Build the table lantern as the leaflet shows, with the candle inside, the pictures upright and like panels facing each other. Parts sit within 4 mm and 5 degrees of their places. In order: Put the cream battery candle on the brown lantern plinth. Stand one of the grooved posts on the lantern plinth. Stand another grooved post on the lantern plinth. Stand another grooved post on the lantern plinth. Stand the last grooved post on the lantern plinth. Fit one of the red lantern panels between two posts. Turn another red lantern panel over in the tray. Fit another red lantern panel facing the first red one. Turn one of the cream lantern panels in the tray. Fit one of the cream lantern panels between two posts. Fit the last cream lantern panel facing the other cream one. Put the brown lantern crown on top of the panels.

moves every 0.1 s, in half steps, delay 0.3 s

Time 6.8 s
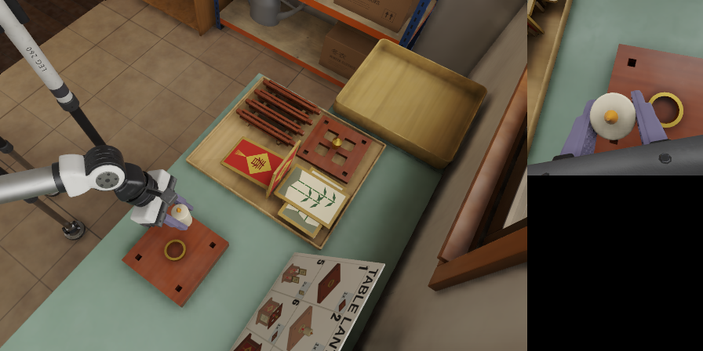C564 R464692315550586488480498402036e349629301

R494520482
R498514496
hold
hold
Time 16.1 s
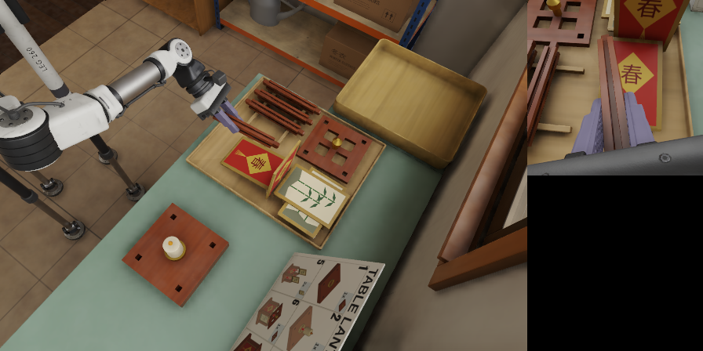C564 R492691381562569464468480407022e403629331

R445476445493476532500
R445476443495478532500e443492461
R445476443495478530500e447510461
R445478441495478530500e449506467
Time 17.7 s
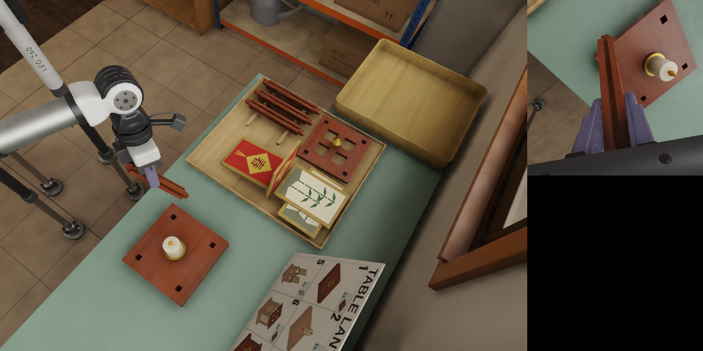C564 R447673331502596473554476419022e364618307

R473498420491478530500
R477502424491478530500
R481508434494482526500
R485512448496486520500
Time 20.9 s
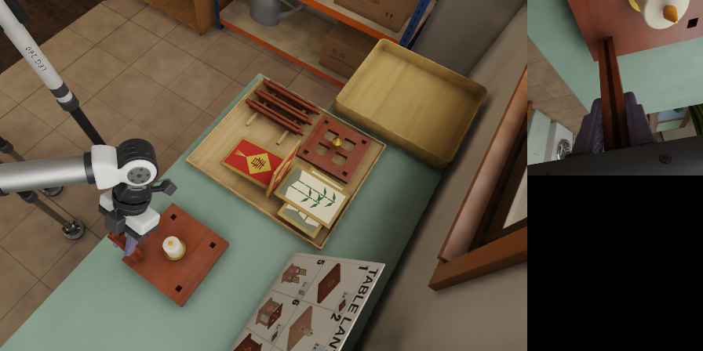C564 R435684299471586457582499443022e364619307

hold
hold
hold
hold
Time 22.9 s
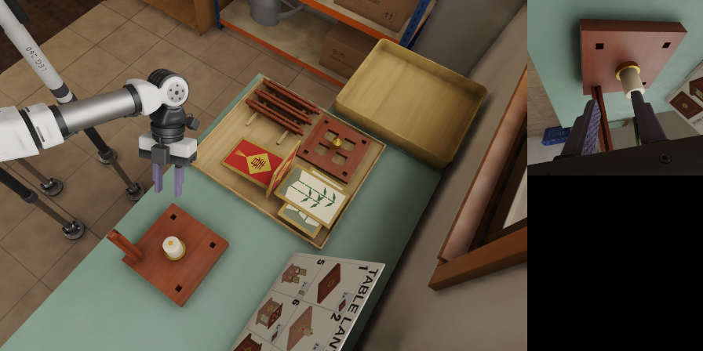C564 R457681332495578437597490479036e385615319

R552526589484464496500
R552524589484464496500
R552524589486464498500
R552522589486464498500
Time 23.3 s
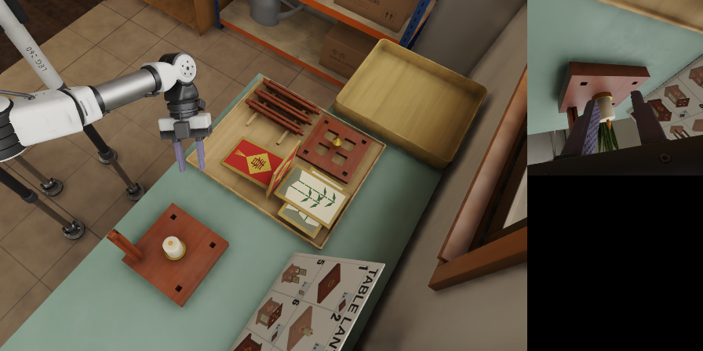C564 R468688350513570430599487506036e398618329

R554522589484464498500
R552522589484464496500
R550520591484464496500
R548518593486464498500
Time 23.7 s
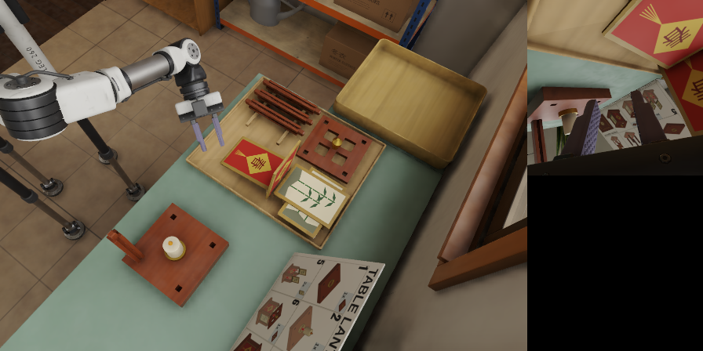C564 R479692369533561428594488532036e409622341

R546516595486464498500
R544514595486464496500
R544514597484464496500
R544516591486466498500
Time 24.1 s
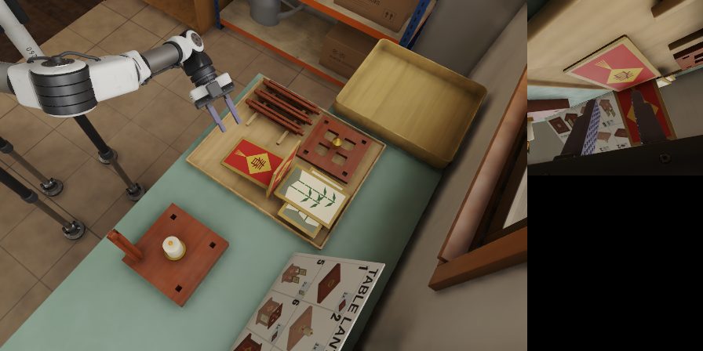C564 R490696388552553433582491556036e418625356

R543520577488468498500
R541524551490476498500
R538528529494484498500
R530526507498490500500
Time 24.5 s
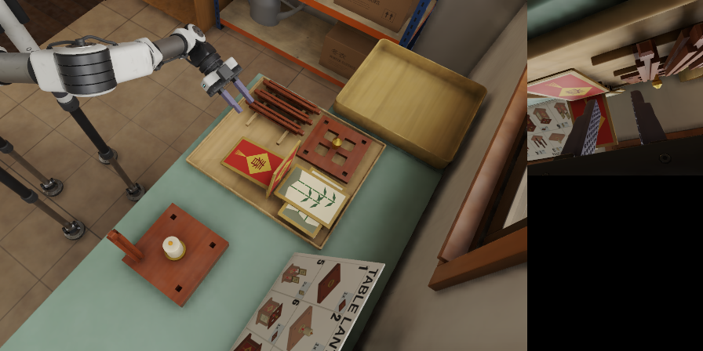C564 R499699408568545442566497575036e423629370

R522520494500496500500
R512512492
hold
hold
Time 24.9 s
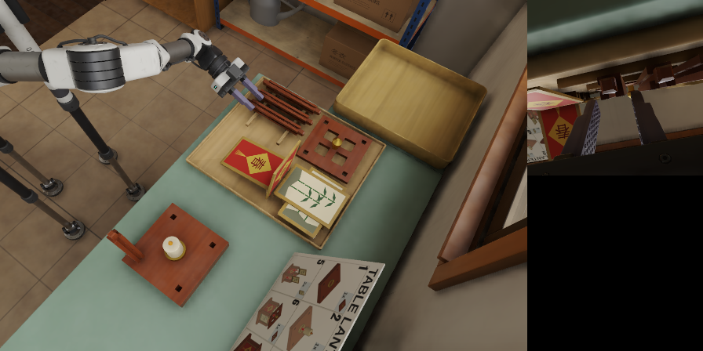C564 R506704413574542448557500582036e425633376

hold
R514504490
R528510480500498500500
R534514475
R532516479
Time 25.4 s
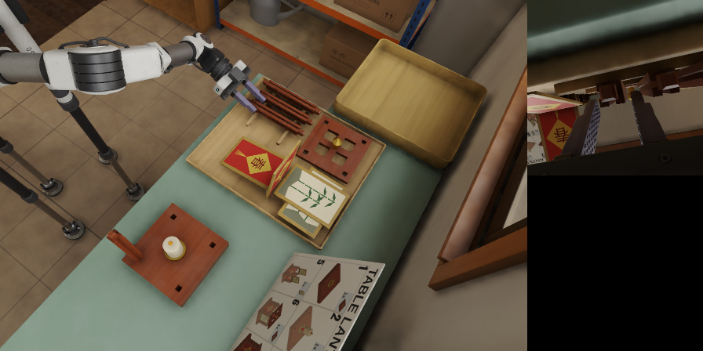C564 R507706412575542448557500582036e425634376

R524514482
R516510488
R508506494
hold
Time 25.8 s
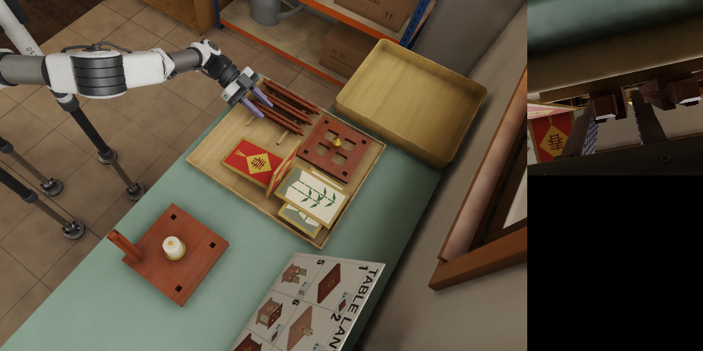C564 R514708408575542448557500582036e425637375

R500500500
R500498500500500500464
hold
R500500500
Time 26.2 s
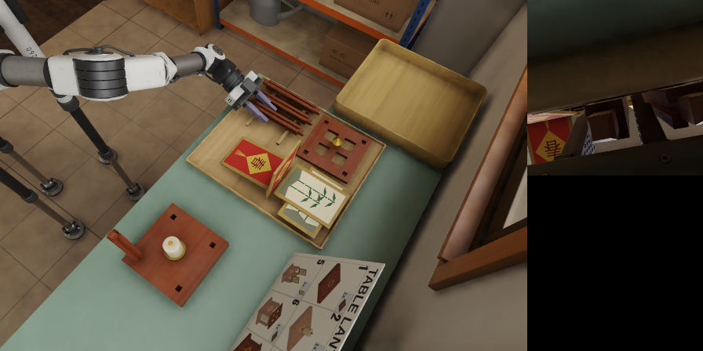C564 R516710406575542449557500582036e425638375

hold
hold
hold
hold
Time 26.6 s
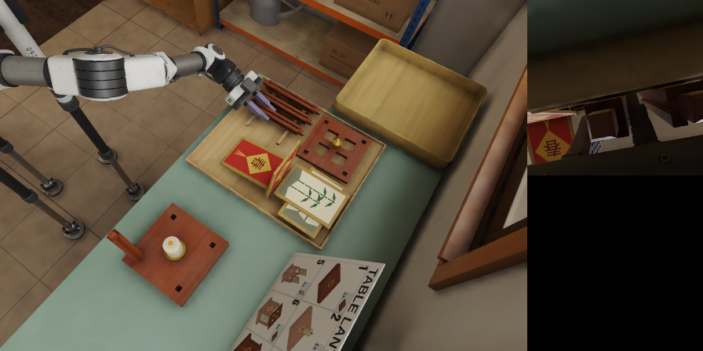C564 R516709406575542449557500582022e425638375

hold
R500472500
R500446500
R494434494502500504500
R484444488506500508500
R472458480510500514500
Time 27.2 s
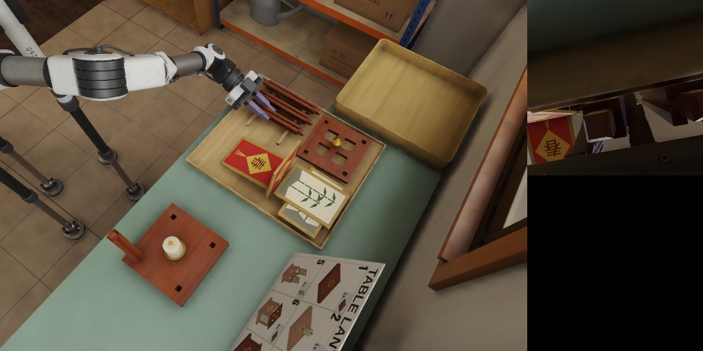C564 R516708406575542449557500582022e425637375

R460470471514500520500
R451476463518502526500
R445476461521502530500e463466421
R441474459523500532500e460488409
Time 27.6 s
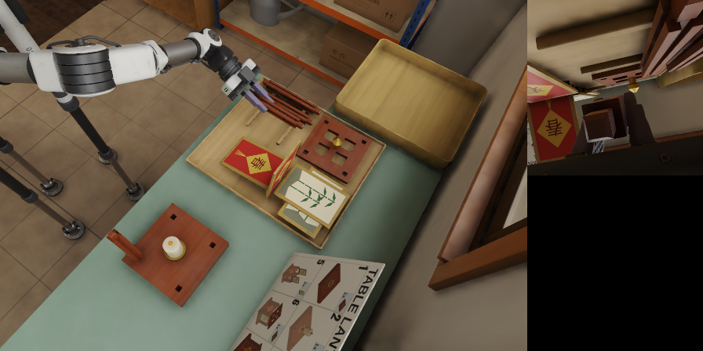C564 R513696404572548451556500583022e422627368

R439474457523500532500e456496409
R439474457521500532500e455492423
R441472459521500532500e453484433
R439472459521500532500
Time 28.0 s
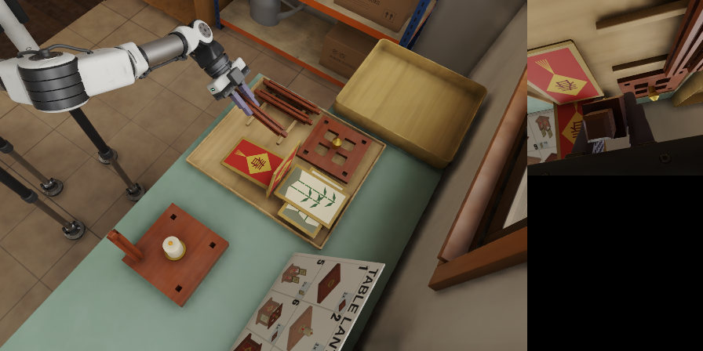C564 R501691396560568459557500582022e415620352

R439474457523502532500
R439472457523502532500
R439472459521500534500
R439472461521500532500
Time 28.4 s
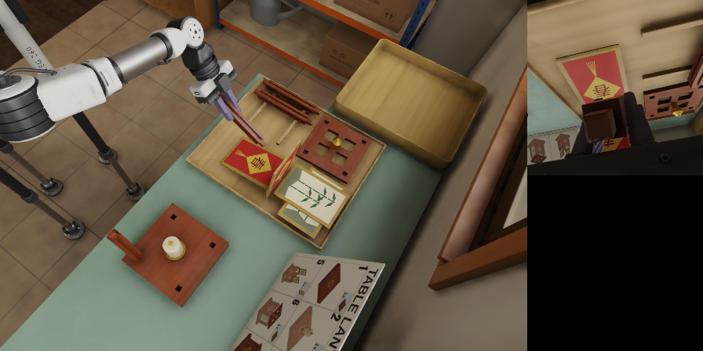C564 R488686387543586471556500583022e405618337

R441472461521500530500
R449476465520500526500
R460480473514500522500
R474488484508500516500
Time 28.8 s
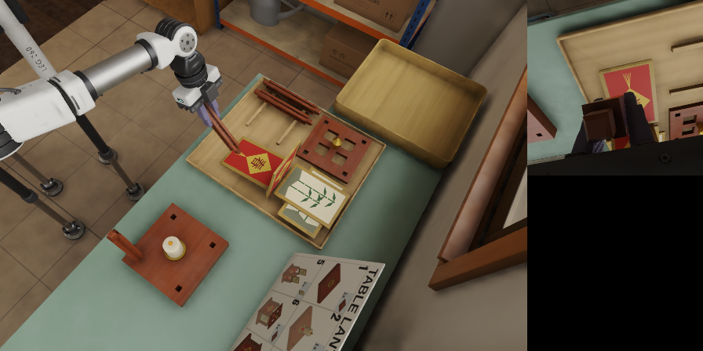C564 R476680379521597485557500582022e395617327

R486494492504500508500
R494498494504500504500
R496498496
hold
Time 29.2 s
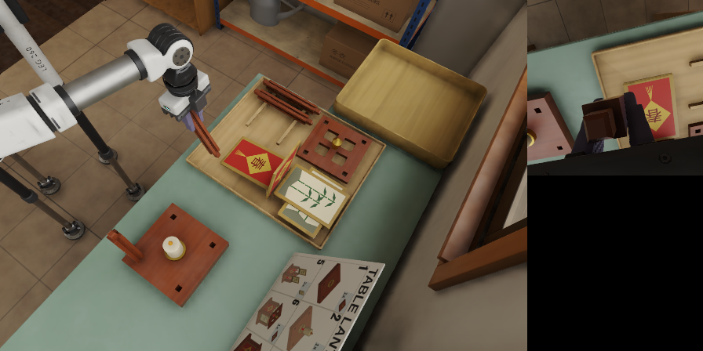C564 R467676373506600496557500582022e390618322

R498500500
hold
hold
B501500500
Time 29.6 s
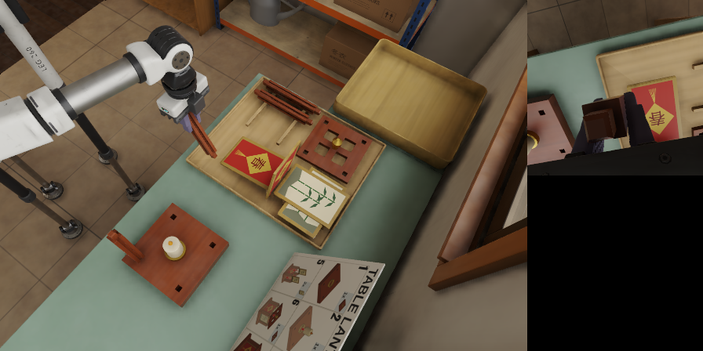C564 R466676372504600498557500582022e389619321

B508497500
B522491500
B537484500
B547480500
B551479500
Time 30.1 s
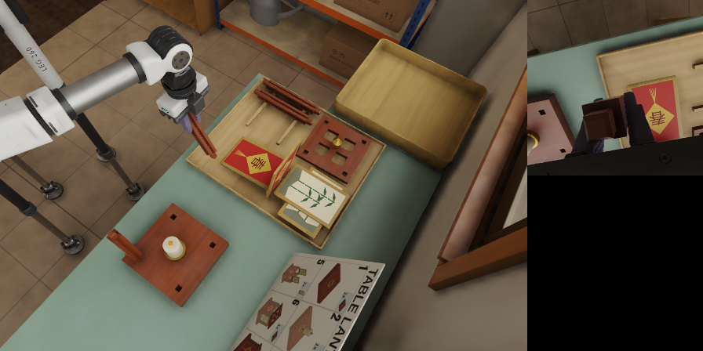C564 R466675372504600497557500582022e390618320

B548480500
R500498502 B539483500
B526489500
hold
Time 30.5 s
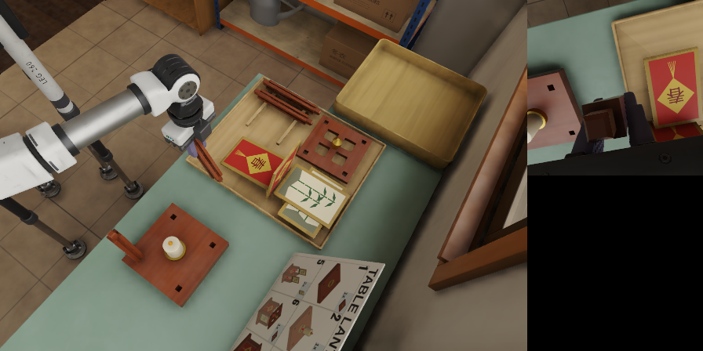C564 R471676352504600498557500582022e395619301

hold
hold
hold
hold
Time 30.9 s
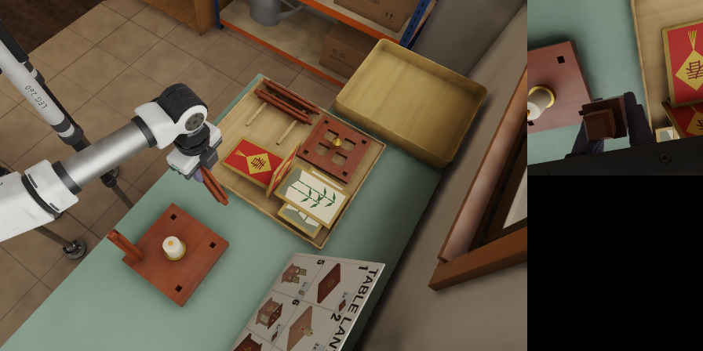C564 R475676339504600498557499582022e398619289

hold
hold
R486498492504500506500
R470498481510500514500
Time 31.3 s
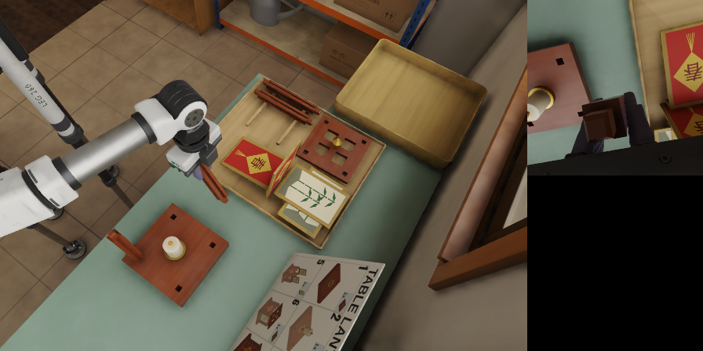C564 R474676341504600498557500582022e398618290

R456498471516500522500
R449496467518500526500
R447496465520500528500
R447494465520500528500
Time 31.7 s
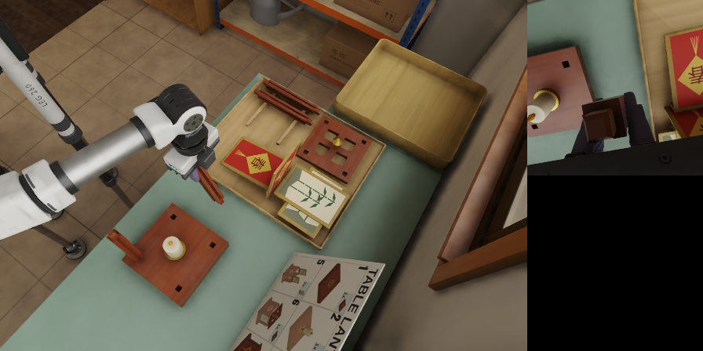C564 R471675339499600501557500582022e396619288

R451488465518500526500
R456484471516500524500
R466490479512500518500
R476502486508500514500
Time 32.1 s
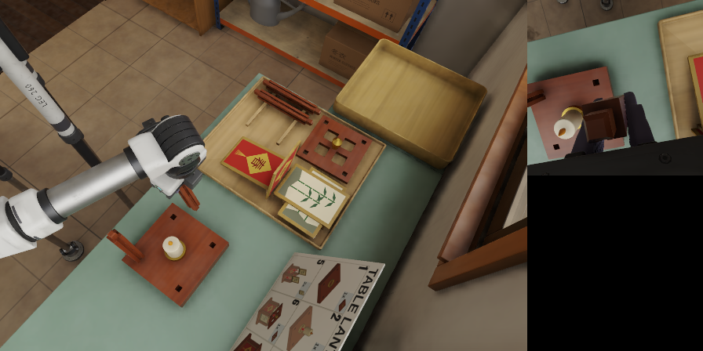C564 R461675332480597514557500582022e391624283

R488512490504500508500
R496518496502500504500
R498514500
hold
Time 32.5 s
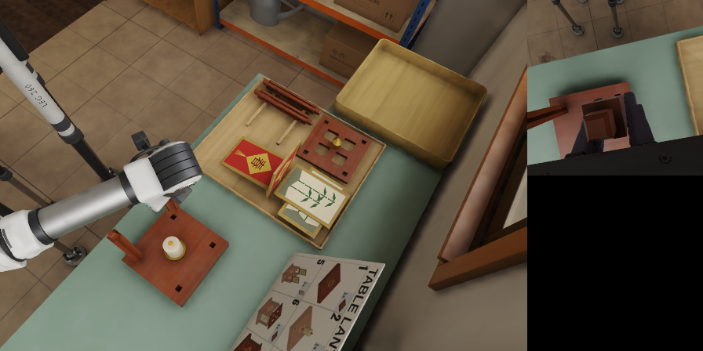C564 R453673327467592523557500582022e388627280

hold
hold
R500516498
R500530498
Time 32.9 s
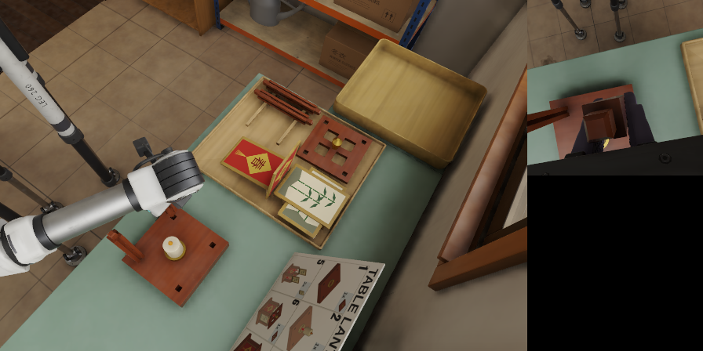C564 R452676326465591524557500582022e388628280

R500536500502500500500
R500530500
R500526500
R500524500
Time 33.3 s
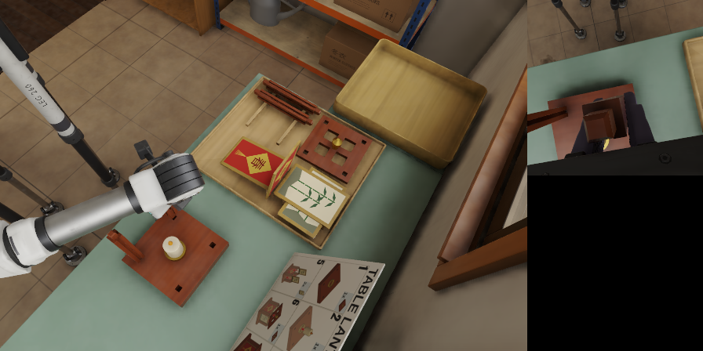C564 R452679326465591524557500582022e388630279

R500514500
hold
hold
R502504502500500500511
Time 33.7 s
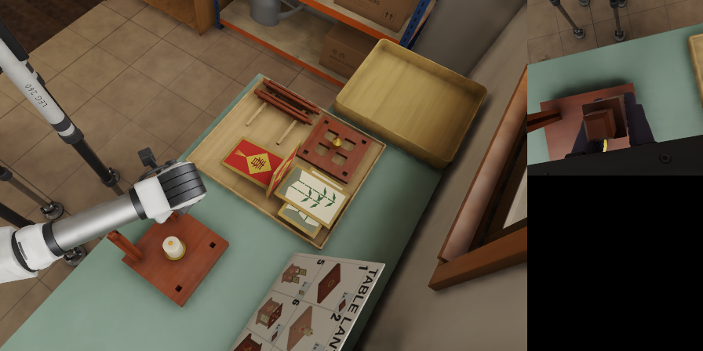C564 R452685326465591524557500582022e388633279

Re502494502
hold
R500502500
hold
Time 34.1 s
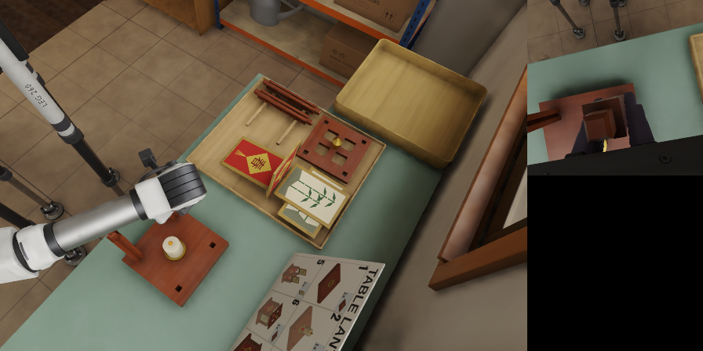C564 R452685326465591524557500582022e388634279

hold
R500500500
hold
hold
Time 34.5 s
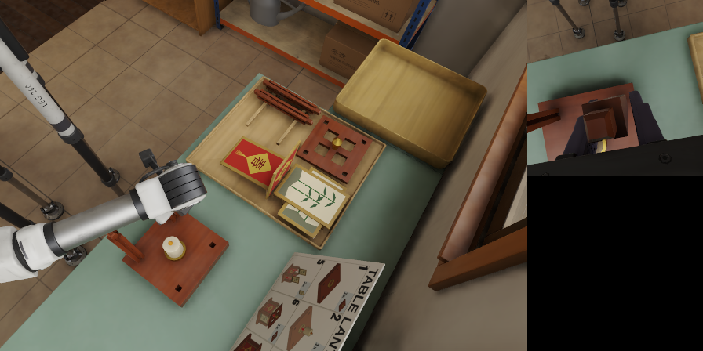C564 R452685326465591524557500582033e388633279

R510476492500500500503
R520450486
R524440484e510456516
R524450486e510448520
R528470490498500496500e516462520
R538492497494500494500
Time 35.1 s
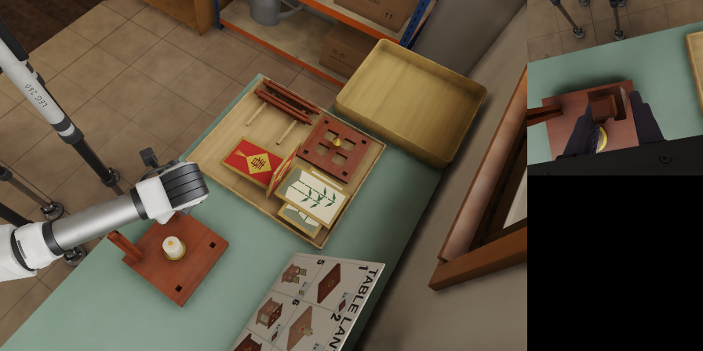C564 R454680325465591524557500582033e389631280

R554522503490500488500
R570548511486498484500
R576564519484498480500
R575568529484498478500
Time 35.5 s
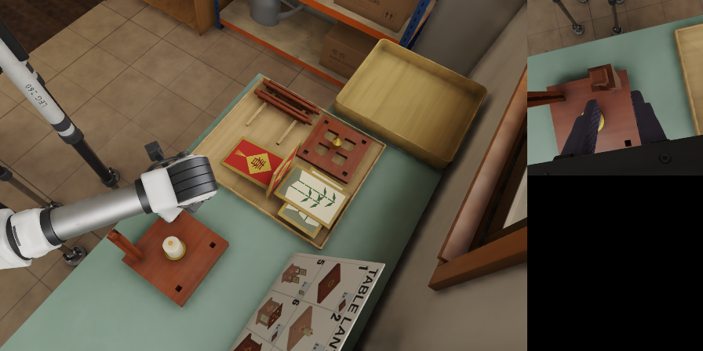C564 R461673323468592523557500582036e393623284

R569562545484498478500
R561550561484500478500
R553534577484500476500e539508535
R544522591484500476500
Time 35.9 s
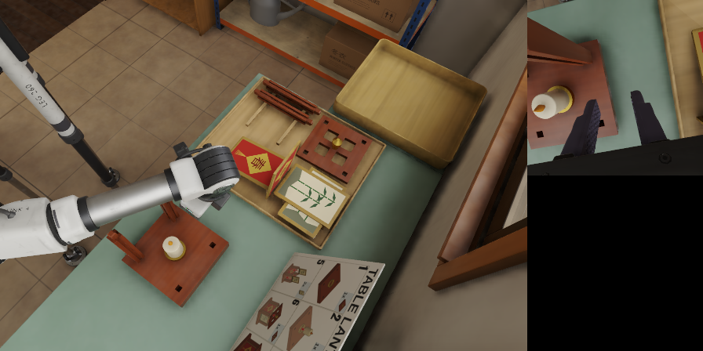C564 R476685326480597513556501583036e402627289

R538514601486500478500
R534512603486500478500
R534510603486500478500
R532510603486502480500
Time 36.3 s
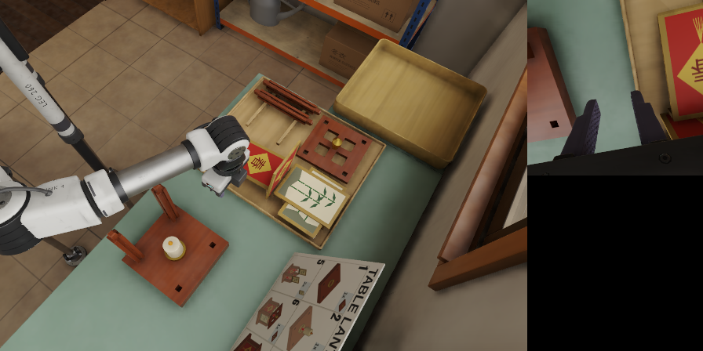C564 R487693342495600502556501583036e410629297

R534508603486502480500
R534508601486500480500
R532506601486500478500
R530506603486500478500
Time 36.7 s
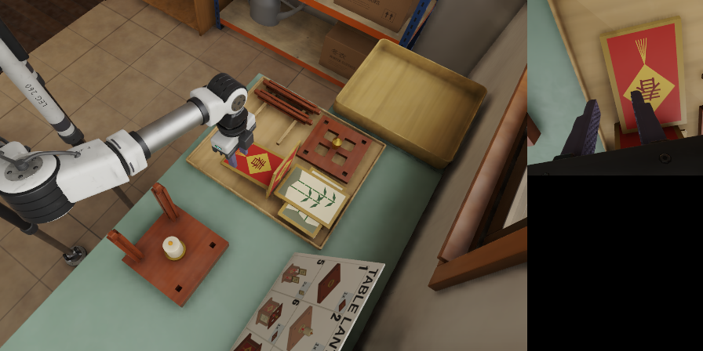C564 R494695363510599492557501582036e419627310

R530504603488500480500
R530502603486500480500
R528500603486500480500
R528498605486500480500
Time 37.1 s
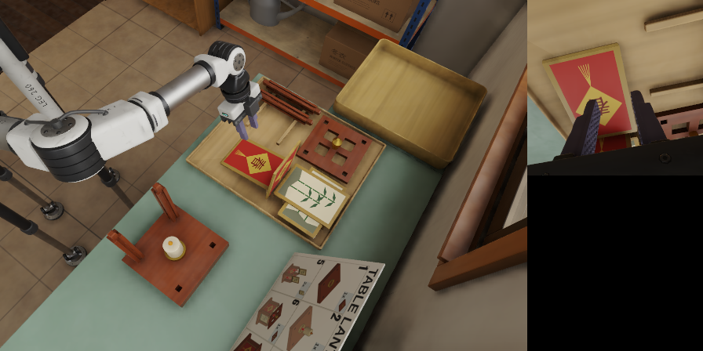C564 R501696384525595482557501582036e428626328

R528502597488500480500
R528508587488498482500
R529516565490500486500
R525520540494500490500
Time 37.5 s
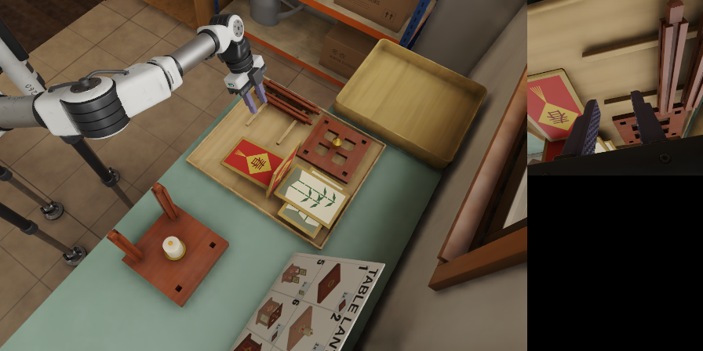C564 R508696406538589473558500582036e433628350

R520524514496500494500
R516520498
R508514496
hold
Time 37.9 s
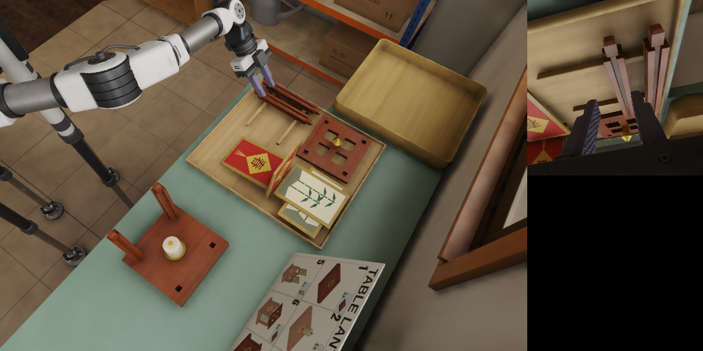C564 R513698421547582467558500582036e434633368

hold
hold
R508514494502498498500
R516530488504498498500
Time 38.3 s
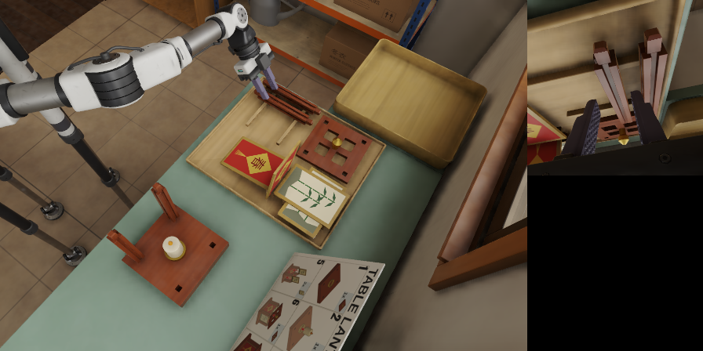C564 R515701421548581467558500582036e434635370

R520540484
R520536486
R514528490
R510518492
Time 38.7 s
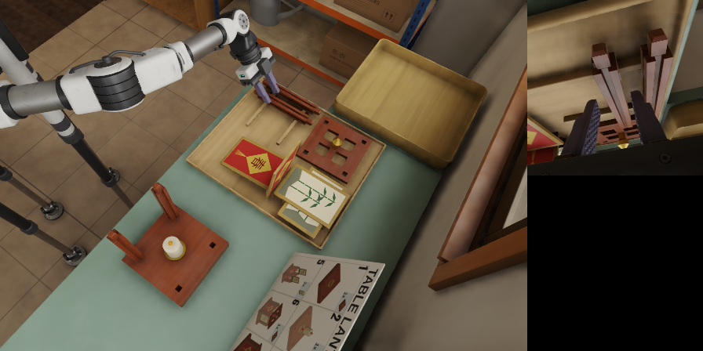C564 R517705419549581468557498582036e434637369

R506510496
hold
hold
R500500500500500500464
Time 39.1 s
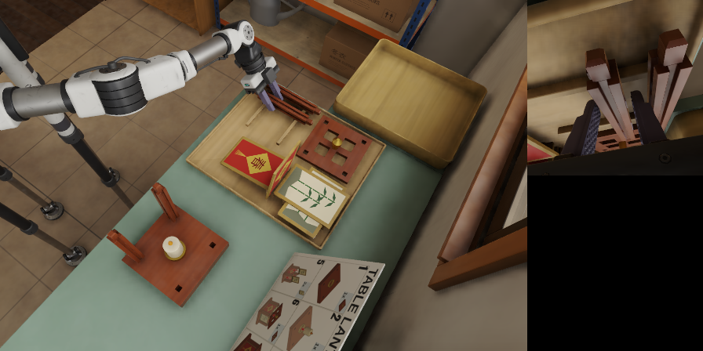C564 R520710417549581468557498582036e434641369

hold
hold
hold
hold
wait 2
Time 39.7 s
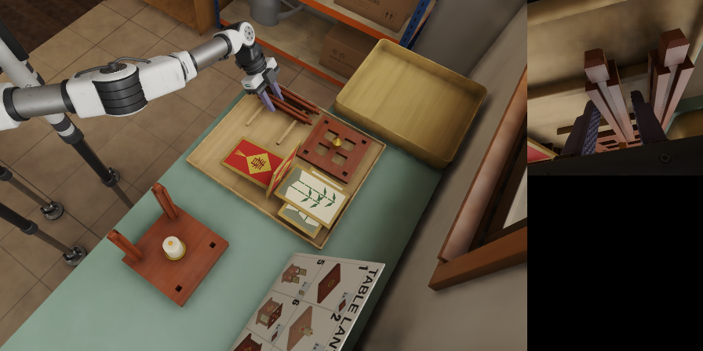C564 R520711417549581468557498582030e434641369

hold
R500476500
R498452498
R494440492504504500500
R486448484510508502500
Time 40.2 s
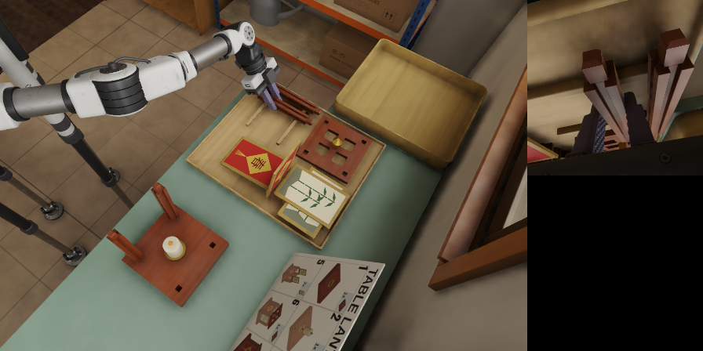C564 R520711417549582468557498582021e434641369

R475452470516512504500
R465456457524518506500
R459462449528522506500
R457466445530524507500
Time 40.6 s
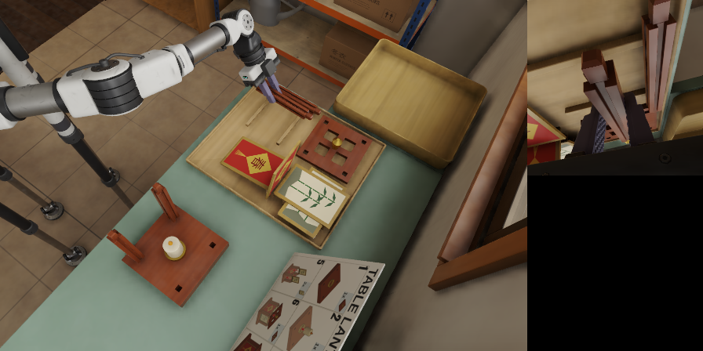C564 R518699415547583471560495580021e434635365

R457470445530522509500
R459472443530522509500
R461472441532524509500
R463470439532524509500
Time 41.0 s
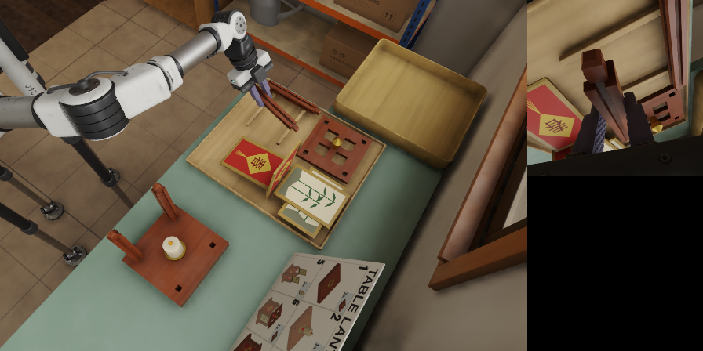C564 R510692404540590481571483568021e432627346

R467470439532524509500
R469472437530522509500
R471472433530522509500
R475470432530524507500
